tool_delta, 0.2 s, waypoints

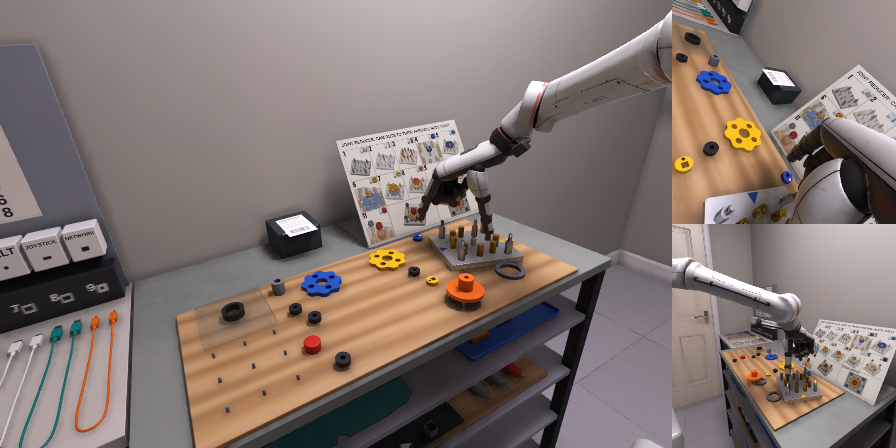R 248 358 753, -4 100 2, -86 -4 52, 94, tips 21 -12 176, 21 144 177, 9 62 105, -14 57 94, -30 56 84. Base. Camera 1257, -3 42 91, 100 8 0

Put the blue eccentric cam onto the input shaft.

R500502498500500503504t500501500i500498500m500500501r500499500l500500501 B500500500
